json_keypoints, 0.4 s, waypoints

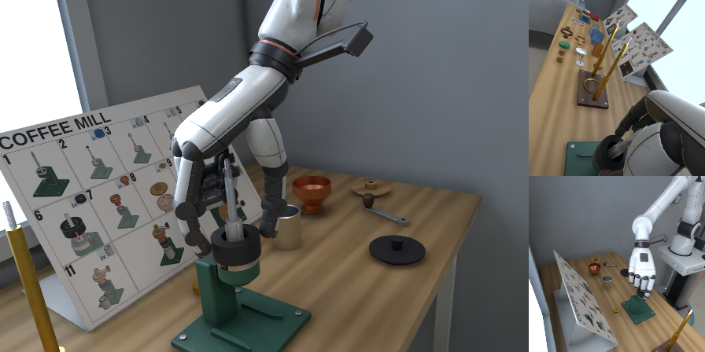R 560 258 931, -7 4 -100, 44 90 0, 38, tips 21 27 177, 21 111 178, 9 62 100, -14 58 89, -31 58 79. Base. Camera 231 577 1168, 62 -70 -35, -77 -64 -8
{"arm": {"points": [568.0, 253.8, 1050.2, 546.7, 232.4, 930.4, 572.5, 284.4, 930.6], "thumb": [20.6, 27.3, 176.6], "index": [21.1, 110.9, 177.7], "middle": [8.8, 62.4, 99.5], "ring": [-13.8, 58.2, 88.5], "little": [-30.7, 57.8, 79.2]}, "base": [0.0, 0.0, 0.000]}

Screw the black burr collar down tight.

{"arm": {"points": [567.8, 254.3, 1050.0, 550.4, 240.2, 930.4, 568.6, 276.9, 930.4], "thumb": [-8.9, 39.9, 176.9], "index": [50.4, 98.7, 178.0], "middle": [8.8, 62.5, 99.4], "ring": [-13.8, 58.1, 88.4], "little": [-30.2, 57.8, 78.8]}}
